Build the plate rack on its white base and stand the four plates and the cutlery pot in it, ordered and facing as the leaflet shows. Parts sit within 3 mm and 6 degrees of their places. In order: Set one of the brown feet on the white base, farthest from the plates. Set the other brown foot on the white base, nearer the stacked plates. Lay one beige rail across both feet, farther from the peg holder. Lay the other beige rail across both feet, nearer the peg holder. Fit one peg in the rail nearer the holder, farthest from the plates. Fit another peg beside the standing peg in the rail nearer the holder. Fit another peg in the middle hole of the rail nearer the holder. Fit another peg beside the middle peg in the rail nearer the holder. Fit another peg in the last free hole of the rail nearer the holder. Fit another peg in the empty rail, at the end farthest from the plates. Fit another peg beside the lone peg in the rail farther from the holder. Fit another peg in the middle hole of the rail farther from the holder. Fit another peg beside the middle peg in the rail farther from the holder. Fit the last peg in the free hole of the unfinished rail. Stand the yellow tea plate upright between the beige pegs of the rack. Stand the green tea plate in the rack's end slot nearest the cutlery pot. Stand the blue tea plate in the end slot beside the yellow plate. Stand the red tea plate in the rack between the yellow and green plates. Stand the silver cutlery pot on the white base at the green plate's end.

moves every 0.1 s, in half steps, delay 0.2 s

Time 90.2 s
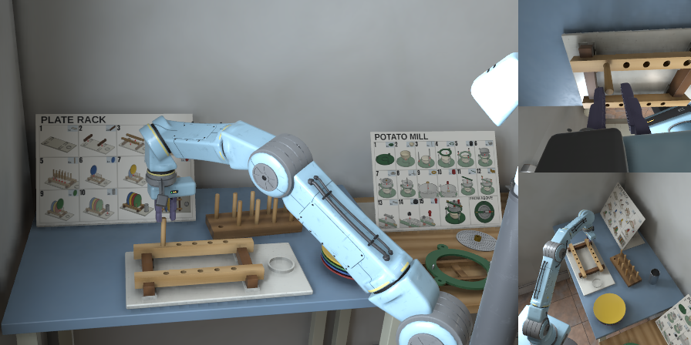C524 R456665548500600499592500539021e521606498

R577504575500500500500
R577508575
R576510573
R574510574
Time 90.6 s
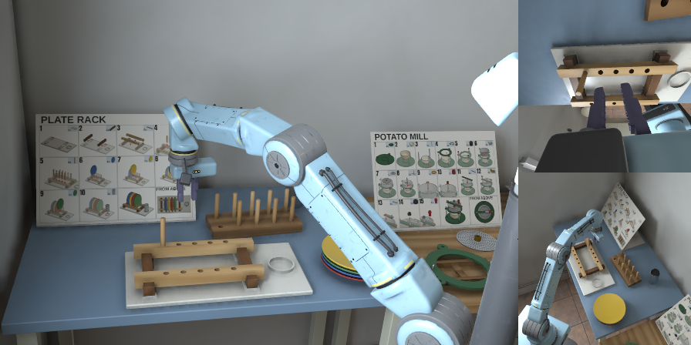C524 R471661562500600499592500539021e529603506

R575508576
R573512572
R571520569
R563528560503500501500
